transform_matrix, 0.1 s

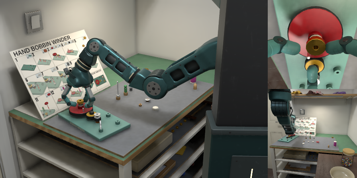R 231 548 67, 0 1 -100, 29 -96 -1, 43, tips 0 -29 137, 27 15 137, -25 15 136. Base. Camera -954 265 664, 91 6 -40, 6 -100 -2
matrix: 0.957 0.291 -0.003 0.231 0.291 -0.957 0.006 0.548 -0.001 -0.007 -1.000 0.067; gripper: 0.043; thumb: 0.000 -0.029 0.137; index: 0.027 0.015 0.137; middle: -0.025 0.015 0.136
base: 0.000 0.000 0.000

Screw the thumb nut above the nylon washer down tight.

matrix: 0.907 0.422 -0.002 0.248 0.422 -0.907 0.001 0.541 -0.001 -0.002 -1.000 0.067; gripper: 0.041; index: 0.025 0.015 0.136; middle: -0.026 0.014 0.136
